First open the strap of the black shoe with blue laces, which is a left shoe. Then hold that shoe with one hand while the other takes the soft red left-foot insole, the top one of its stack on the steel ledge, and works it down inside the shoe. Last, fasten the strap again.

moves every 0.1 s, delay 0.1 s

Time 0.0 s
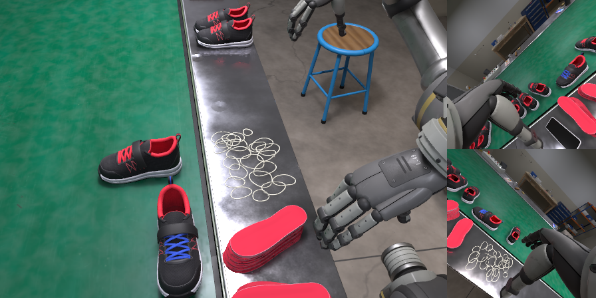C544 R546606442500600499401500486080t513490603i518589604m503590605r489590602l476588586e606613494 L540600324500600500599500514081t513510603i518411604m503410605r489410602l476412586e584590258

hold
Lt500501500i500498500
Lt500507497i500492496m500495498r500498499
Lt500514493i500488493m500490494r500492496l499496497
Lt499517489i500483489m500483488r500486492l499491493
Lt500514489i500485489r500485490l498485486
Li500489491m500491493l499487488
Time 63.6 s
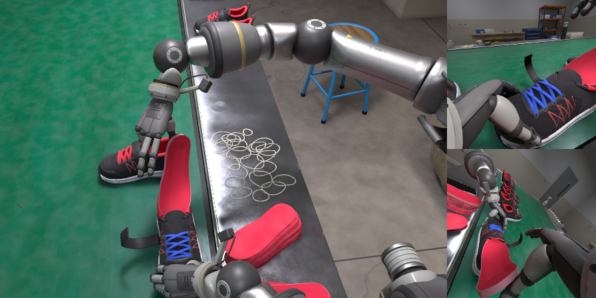C544 R467656407501599489463490408080t512486602i521608594m504616597r492534555l482533548e547619457 L477692362491579561599501514075t513505605i518418606m504417606r490413603l477419589e560651282

R513486496506519493500i501508493
R517489493508524490500i501505495
R519491492509526489500e509473504
R519492492510527489500i500501499
R519491492510527489500i500501499
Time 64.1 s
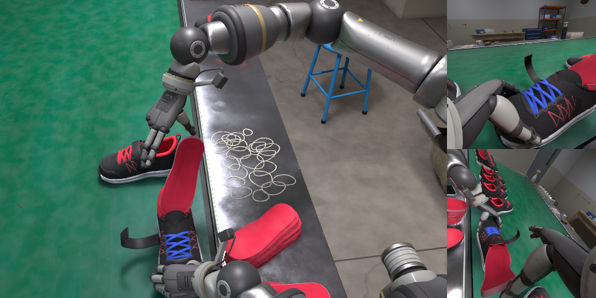C544 R476648405512599499432507427080t512486602i522619584m504616597r492534555l482533548e553608462 L477692362491579561599501514075t513505605i518418606m504417606r490413603l477419589e560651282

R519492492509527488500
R518493492509527488500i500501499e498484489
R516494492509526488500e496486486
R511495490508526488500e491493482
R506497489507527489500e488498480
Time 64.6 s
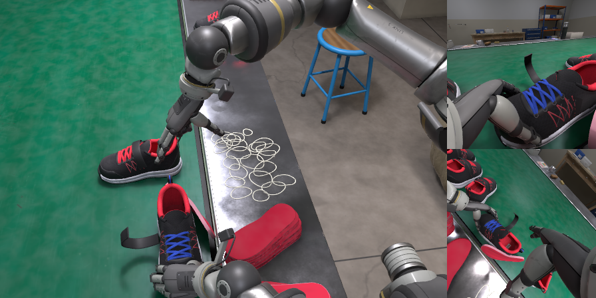C544 R487644401534594504410534472080t512486602i522620583m504616597r492534555l482533548e553597457 L477692362491579561599501514075t513505605i518418606m504417606r490413603l477419589e560651282

R501502488503528489500
R497504488500529490500
R493506487499529491500
R491507486498529491500
R490507486498528491500e489502477
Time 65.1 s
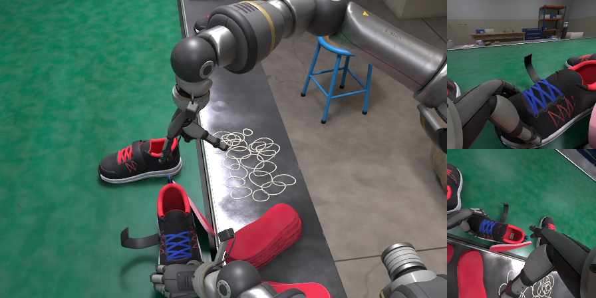C544 R487644394550585485418552522080t512486602i522620583m504616597r492534555l482533548e547597446 L477692362491579561599501514075t513505605i518418606m504417606r490413603l477419589e560651282

R490507486498528491500
R489507486498529491500
R488509489498529491500
R487509492497528492500
R487510494496528493500
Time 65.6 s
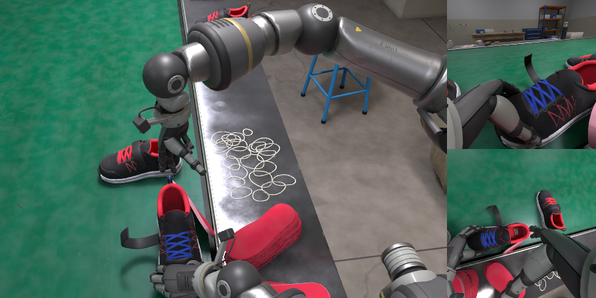C544 R482648385548575454451566557080t512486602i522620583m504616597r492534555l482533548e541601434 L477692362491579561599501514075t513505605i518418606m504417606r490413603l477419589e560651282

R486510496496529493500e494510489
R485509498496528493500e495509490
R488508498496522495500e496509493
R491506499497515496500e498507496
R496502500499508498500e499503497
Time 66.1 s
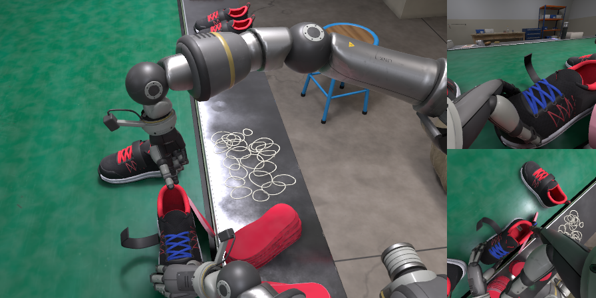C544 R474653382526565429493575566080t512486602i522620583m504616597r492534555l482533548e538607429 L477692362491578561599501514075t513505605i518418606m504417606r490413603l477419589e560651282

hold
hold
R500501500
hold
Ri498496505m500491504
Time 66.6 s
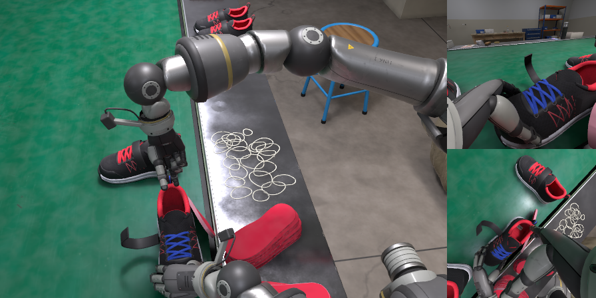C544 R473653382522564426499576565080t512486602i522620583m504616597r492534555l482533548e538607428 L477692362491579561599501514075t513505605i518418606m504417606r489413603l477419589e560651282

Rt501502501i495487512m499459508r500500501
Rt501503501i492479516m500434491l500500501
Rt501503501i493479514m502436467
Ri496481510m503463460l501500502
hold
